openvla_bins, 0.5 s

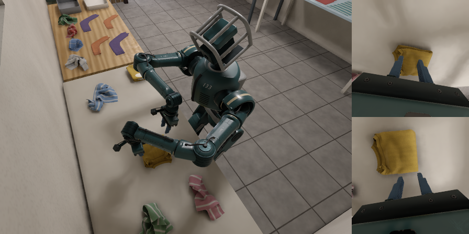R -57 59 1116, -23 66 71, -47 -72 51, 37. L -175 161 1025, 4 51 86, -31 -81 49, 37. Base. Camera 1879, 1 -64 -77

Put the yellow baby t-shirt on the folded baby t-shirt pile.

112 94 153 115 142 141 94 115 108 141 105 124 111 94 128 128 128
